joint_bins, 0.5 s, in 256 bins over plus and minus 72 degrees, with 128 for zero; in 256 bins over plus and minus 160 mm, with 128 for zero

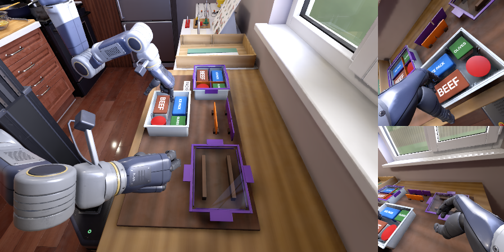R joints 75 4 -48 101 54 -82 -8, 440 -191 146, 0 71 -71, 100 0 0, 20, tips 15 29 125, 23 64 125, 6 64 125, -10 40 66, -22 39 60. L joints 13 6 -32 106 -9 -99 15, 377 148 83, -38 13 -92, -93 -5 38, 65, tips 15 8 124, 14 -101 125, 6 -43 74, -10 -40 66, -21 -39 59. Torso joints 731. Base. Camera 529 -445 513, -4 70 -71, 100 3 -3

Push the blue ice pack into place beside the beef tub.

119 131 122 129 118 138 138 53 128 128 128 128 128 128 128 128 128 128 128 128 128 128 128 128 131 129 134 130 120 127 176 128 128 128 129 128 128 128 128 128 128 128 128 128 128 128 128 128 128 128
